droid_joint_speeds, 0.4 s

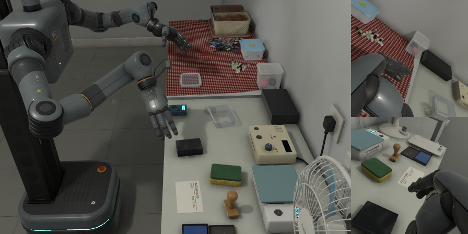R joints 31 67 -41 126 31 -109 140, 544 -317 105, 34 4 -94, 12 -99 0, 96, tips 17 -13 122, 29 106 123, 6 107 125, -18 107 121. L joints 19 58 -11 117 -120 52 -82, 570 112 199, 30 -86 -41, -85 -43 31, 96, tips 17 13 122, 29 -106 124, 6 -107 125, -18 -107 121. Torso joints 535. Camera 586 -1279 786, -2 82 -56, 100 0 -3

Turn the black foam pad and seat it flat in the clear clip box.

[0.03, -0.07, -0.08, -0.15, -0.07, 0.09, -0.03, 0.02, 0.000, 0.020, 0.005, 0.000, -0.010, 0.002, 0.000, -0.005, 0.000, 0.002, -0.015, 0.000, 0.00, 0.00, 0.00, 0.00, 0.00, 0.00, 0.00, 0.00, 0.000, 0.000, 0.000, 0.000, 0.000, 0.000, 0.000, 0.000, 0.000, 0.000, 0.000, 0.000, 0.000]
